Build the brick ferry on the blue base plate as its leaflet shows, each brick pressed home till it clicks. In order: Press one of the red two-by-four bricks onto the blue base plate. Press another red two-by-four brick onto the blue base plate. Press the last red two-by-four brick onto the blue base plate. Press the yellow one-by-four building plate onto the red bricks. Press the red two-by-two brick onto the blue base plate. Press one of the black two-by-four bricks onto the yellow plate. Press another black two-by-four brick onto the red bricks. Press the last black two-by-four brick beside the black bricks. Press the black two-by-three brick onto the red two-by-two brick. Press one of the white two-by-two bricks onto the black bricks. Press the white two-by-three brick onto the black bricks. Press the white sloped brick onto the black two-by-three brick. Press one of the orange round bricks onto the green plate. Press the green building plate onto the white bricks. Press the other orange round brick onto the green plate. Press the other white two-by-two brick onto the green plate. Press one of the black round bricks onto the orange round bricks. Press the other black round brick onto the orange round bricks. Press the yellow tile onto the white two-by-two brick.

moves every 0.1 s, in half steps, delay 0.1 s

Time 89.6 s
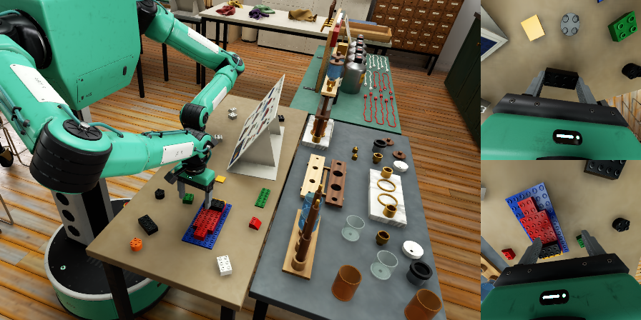C537 R478674424501600500410501544082e436580349 L472682477500600500423500436062e497616564

R397504462499528502500 L525476421502538500500
R400506464500528500500 L525484419500538498500
R407516468500528500500e434512461 L525488419498540499500
R423528472499524502500 L525488419498538500500
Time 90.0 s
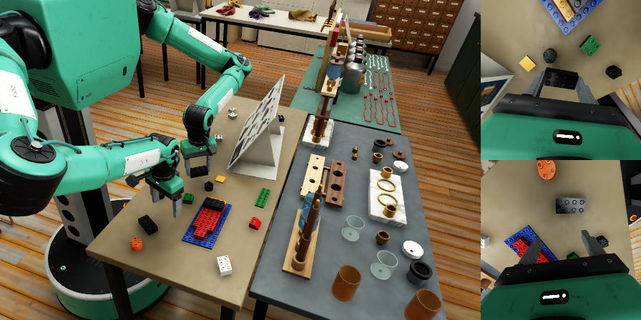C537 R455675415500600500423500563082e421582338 L477675460500600501407500463062e503612548

R450538484499518502500 L527488421500538500500
R478538493500512500500 L527488421500538498500
R491526498500506500500 L525490421500538498500
L525490421500538500500
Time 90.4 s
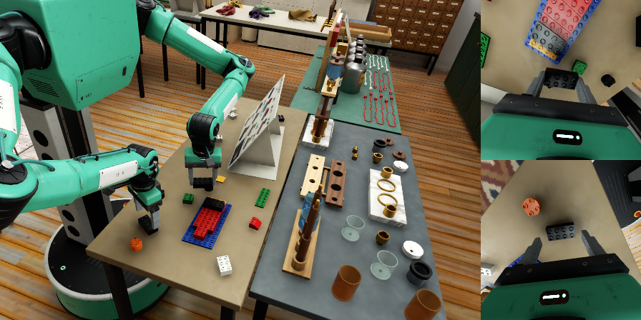C537 R444682411500600500432500574082e413586334 L483673443500600501400500491062e506608532

L527494421498538500500
L524498424498536500500
L517512444498530499500
L511522468500520498500
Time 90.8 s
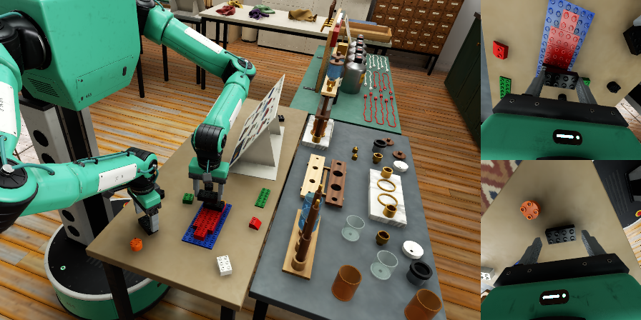C537 R444683410500600500433500574082e413587334 L489672427500600501402500518062e505605516

L505518488500510498500
hold
hold
hold
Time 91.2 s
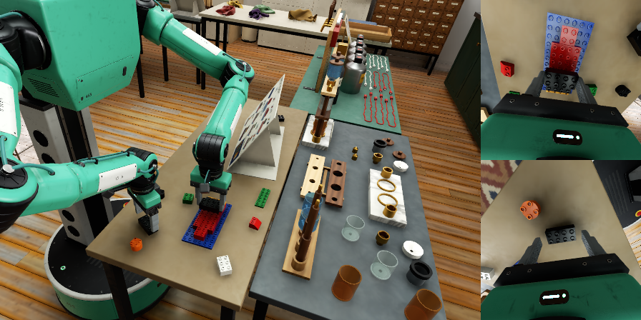C537 R444683410500600500433500574082e413587334 L490675422501600501404501527062e504605512

hold
hold
R501498504
L499500504
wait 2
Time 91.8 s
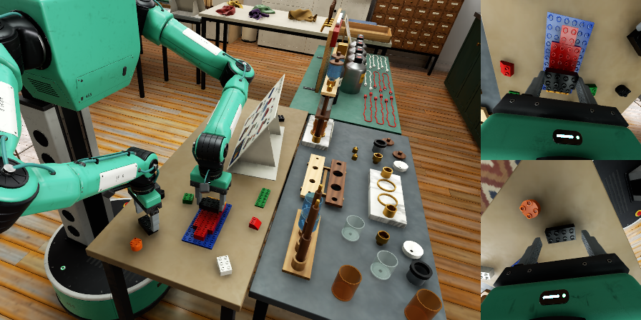C537 R444683410500600500433500574082e413587334 L490675422501600501404501527062e504605512

hold
R499516502 L497510503498500500500
R500530502 L497524505497500503500
R500528502 L500526506
R500514502500502498460 L502520508498500500500
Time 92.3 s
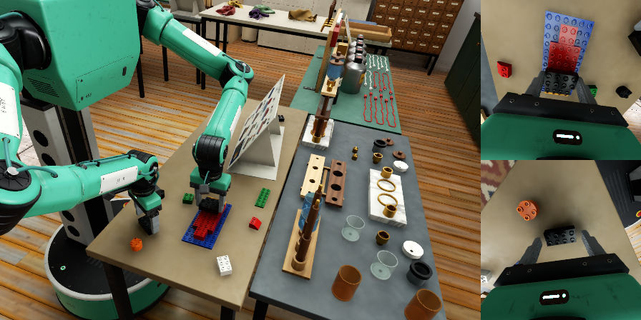C537 R444687411500600500433500574082e413589335 L490678423500600500404500527062e503607513

R499506502500502498460 L500512506
R498500500500500500460 L499506504
R498498500500500500460 L500502502
R500498500500500500490 L500502502
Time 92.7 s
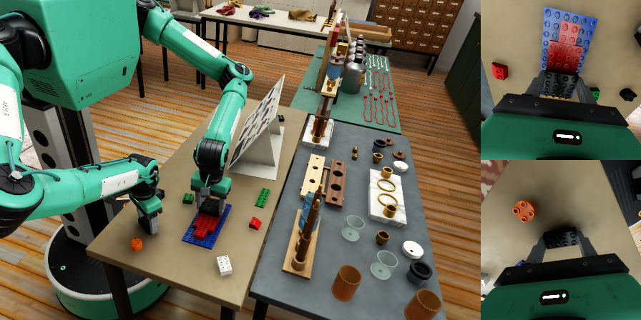C537 R444689411500600500433500574062e413591335 L490681423500600499404500527062e503608514

R500498502500500500490 L500502502
R500498502500500500490 L500500500
L498500500
L496500501
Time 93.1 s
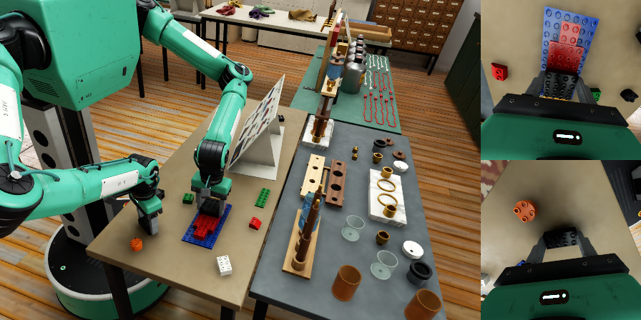C537 R444689410500600500433500574062e413590335 L490682423500600499404500527062e503608513

L497500503
L499502504
L499510504
L499516502
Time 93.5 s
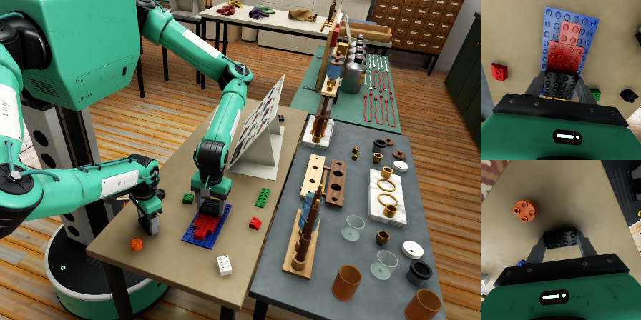C537 R444689410500600500433500575062e413590335 L490682423500600499404500527062e503608514

L499524502
L499528502
R500500500 L499526502
L499522502
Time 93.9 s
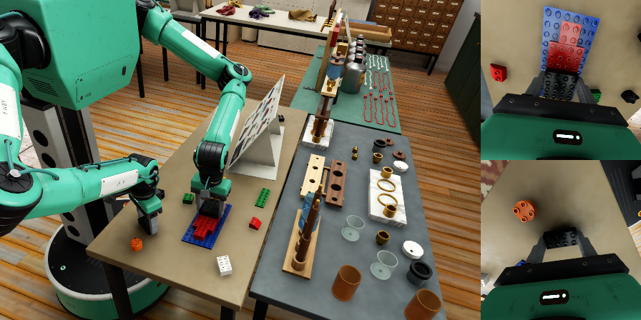C537 R444689411500600500433500574062e413590335 L490683423500600499404500527062e502609513

L499512502
L499502502
L499500502
hold
hold
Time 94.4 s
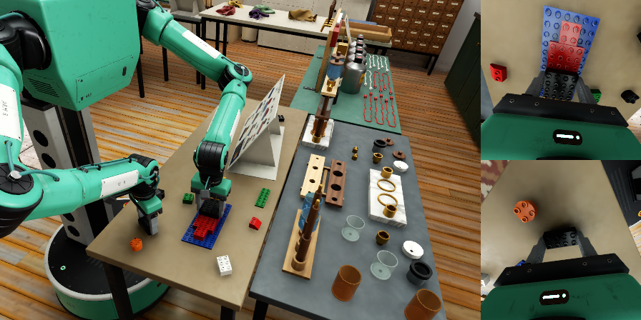C537 R444689410500600500433500575062e413590335 L490683423500600499404500527062e502609513

L499500502500500500515
hold
hold
hold
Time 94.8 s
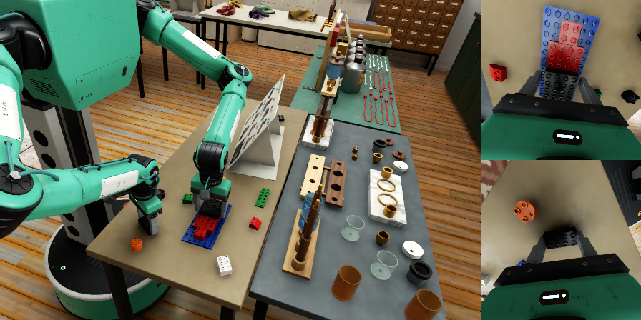C537 R444689410500600500433500575062e413590335 L490683423500600500404500527077e502609513

L499488502
L499470502
R499492502 L505456519500494500500
R499482502 L513454550500482500500
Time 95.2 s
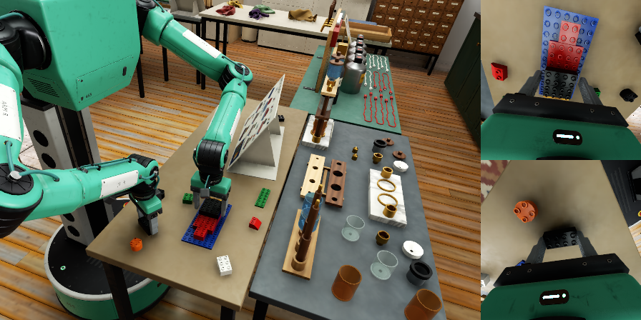C537 R444689410500600500433500575062e413590335 L490680423500600499404500527077e503608513

R519468503500492498500 L520460579500474500500
R553458507500480500500e538462511 L524468593498472500500
R583454510498470500500e559452522 L524472595500470500500
R599458510498466500500 L525476597500470502500
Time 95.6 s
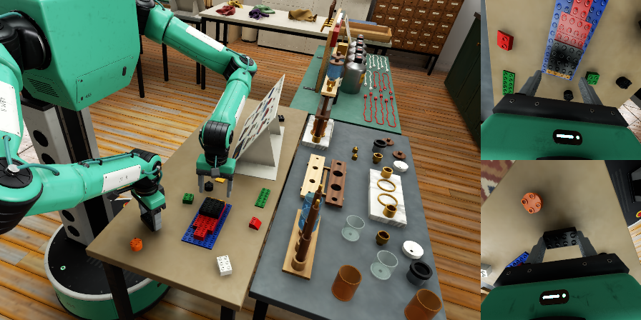C537 R449683411500600500429500570062e416586336 L494672437500600499401500512077e507604528

R603464509500464500500 L523476591500472502500
R605468508500464500500 L519478584500474500500
R603470507500466498500 L516482570502478500500
R599474508500468498500e554482542 L512486555502484500500
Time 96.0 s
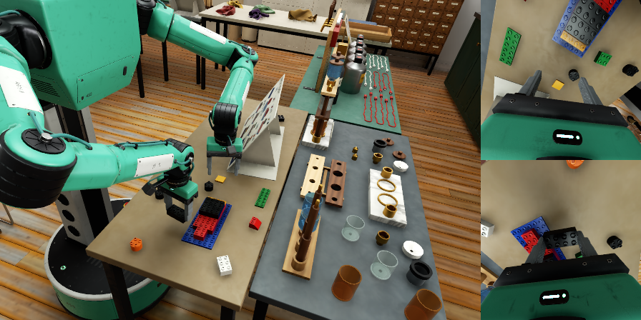C537 R467676412500600500415500553062e428579342 L498668454500600499400500493077e508601548

R578490507500472500500e544488536 L506490533500490500500
R550508504500480500500e530504527 L502494516
R523518500500490498500
R506512499500496498500
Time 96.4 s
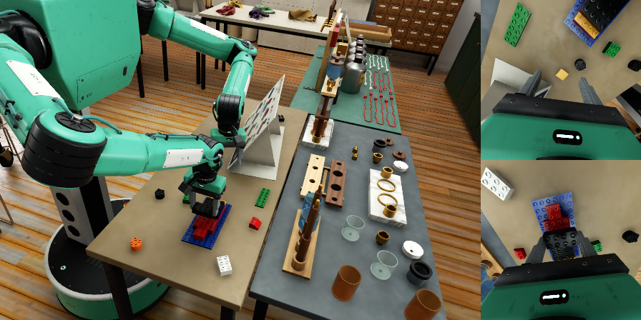C537 R487673414499600499405500531062e437576349 L500665464501600498401500483077e507600556

R500502500
hold
hold
hold
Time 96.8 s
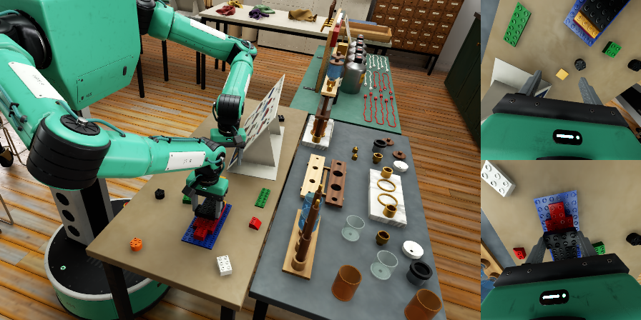C537 R488675414500600499405500530062e437577350 L500665464500600499401500483077e507600556

hold
R498498499 L498498499
hold
R498498499 L498498499
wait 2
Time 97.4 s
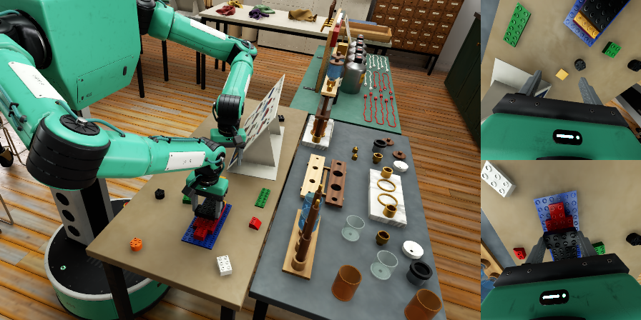C537 R488675414500600499405500530062e437577350 L500665463500600499401500483077e507600556

R498512500
R499524502
R499528504
R500520506
R499510504
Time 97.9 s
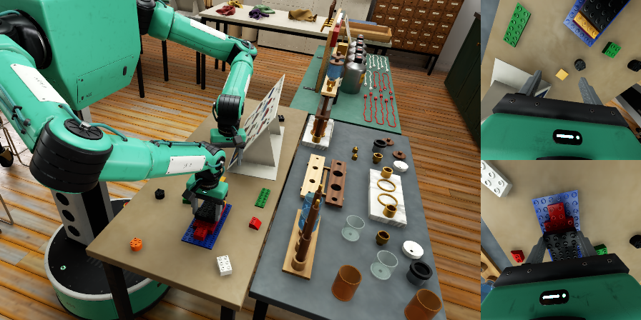C537 R488679414500600499405500530062e438580351 L500665463500600499401500483077e507600555

R499504502
R498504500
R498504500
hold
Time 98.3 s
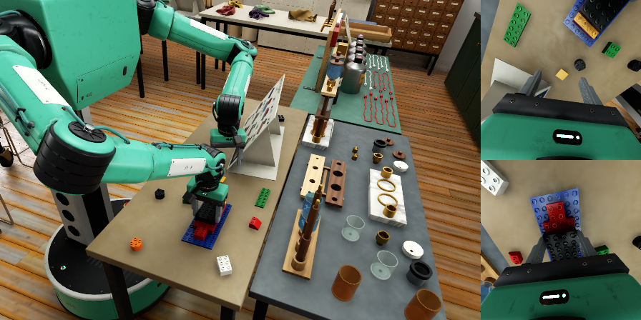C537 R488681415500600499405500530062e438581352 L500665463500600499401500483077e507600555

R500500500
R498500500
R496502501
hold
R496504501
R498510500
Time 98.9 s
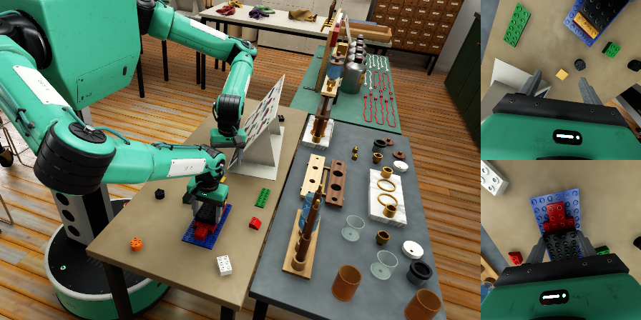C537 R488681415500600499405501530062e438582352 L500665463500600499401500483077e507600555

R498518500
R498524500
R496530501
hold
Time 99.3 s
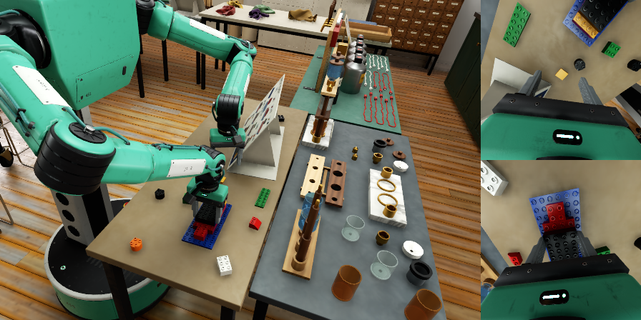C537 R488682415500600499405501530062e438582352 L500665464501600499401500483077e507600555

hold
R496514499
R496504499
R496502499 L500498500
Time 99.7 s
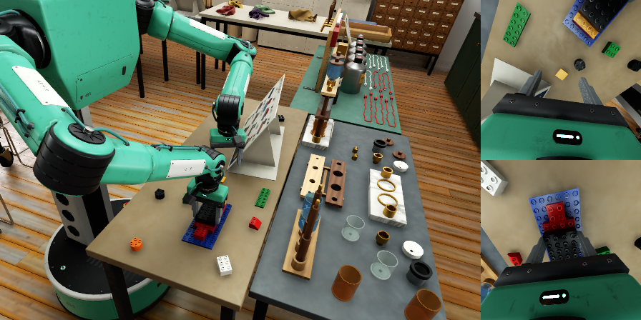C537 R488682415500600499405501530062e438582352 L500665464501600499401500483077e507600555

hold
hold
R498502500500500500515
hold
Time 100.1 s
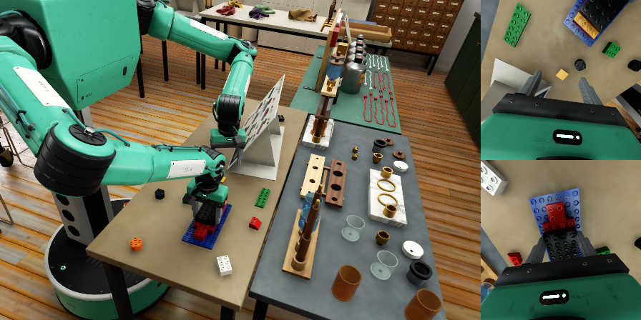C537 R488682415500600499405501530062e438582352 L500665464500600499401500483077e507600556

hold
R498498500
R498486500e504486501 L493498512500496500500
R498470500 L484498535500488500500
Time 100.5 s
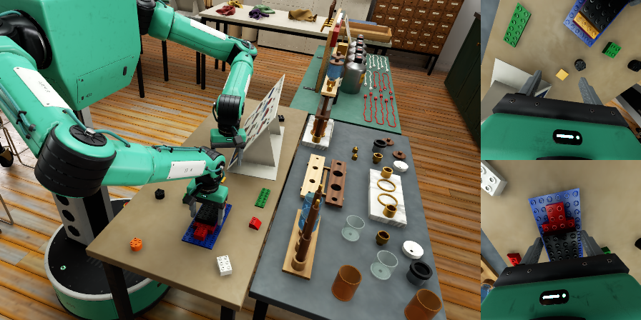C537 R488683415500600499405500530077e438583352 L500665463500600499401500483077e507600556

R480458501500494500500 L474500560500482500500
R446458499500484500500 L466500579500476500500
R419462500500474500500 L464500584500474500500
R407470499500472500500 L466498577500476502500
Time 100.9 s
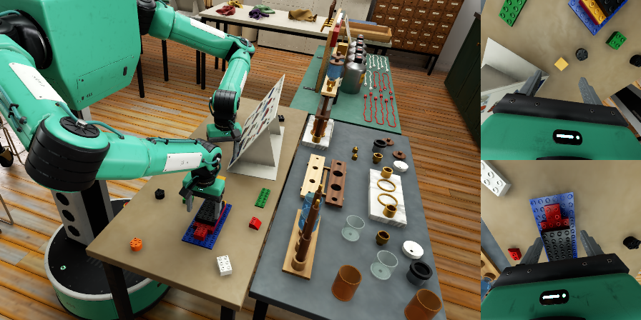C537 R486677415500600499404501527077e436577348 L497665472501600499403500474077e504600566

R404478498500472502500 L473500563502482501500
R402480498500472502500e463478468 L479500549502486500500
R402480498500470500500 L485500531500490500500
R403480500500470500500
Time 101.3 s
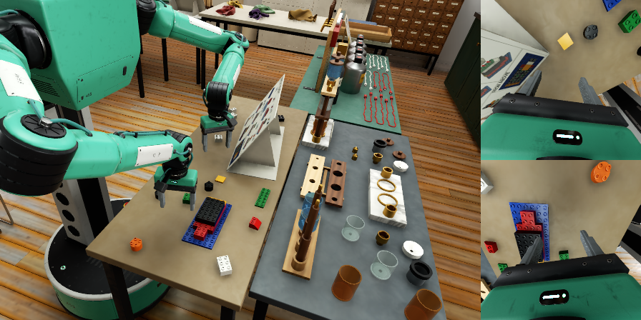C537 R464670414500600500400500505077e427573341 L490665488501600499409500458077e499599579

R407482499500474502500
R415482497499476502500
R429486497498480500500
R445488502500484500500
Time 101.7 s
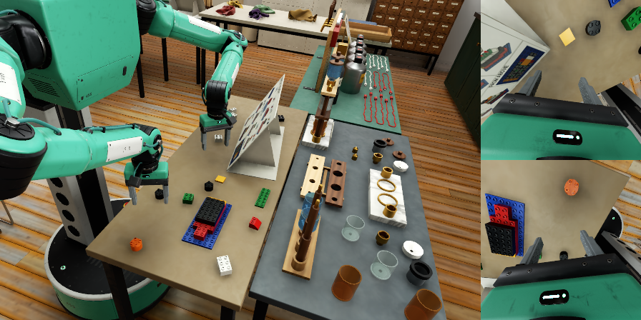C537 R445667414501600499401500485077e419570335 L489665489500600499410500456077e498599581

R463492501500490502500
hold
R494500500500498500500
R498500500
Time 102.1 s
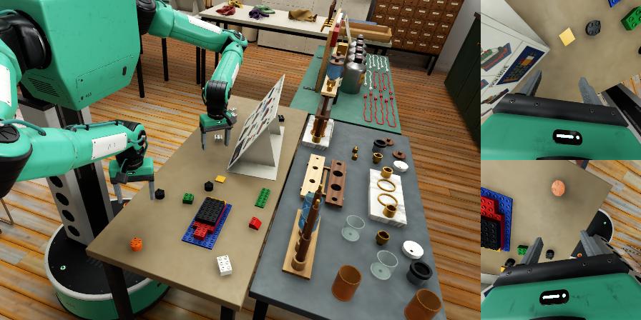C537 R437665414500600499403500477077e416570334 L489665489500600499410500456077e498599581

hold
R498504500 L498502500
R498516500e507510502 L498516500e503512497
R498534500e507528502 L498534500e503530497
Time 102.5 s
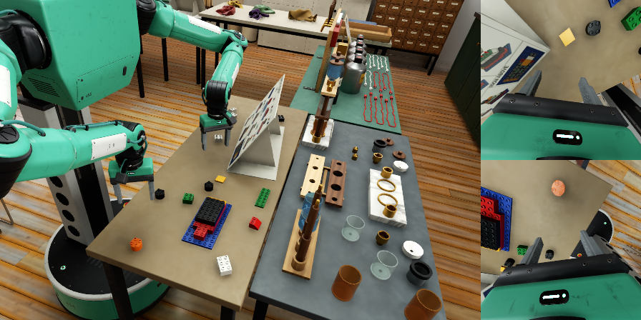C537 R437665414501600499403500476077e416570333 L489665489501600499410500456077e498599581

R500546500e502544501 L499546502e501546498
R500550500e500550502 L498550500e500550498
R498548500e502550501 L498548500e500548498
R499538502e500542500 L498538500e501542498
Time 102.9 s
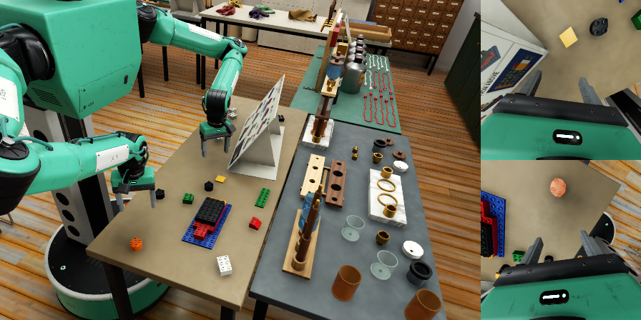C537 R437675413500600499403500476077e417578334 L489675489500600499410500456077e499607581

R499524502e500528500 L498522500e502530500
hold
hold
hold
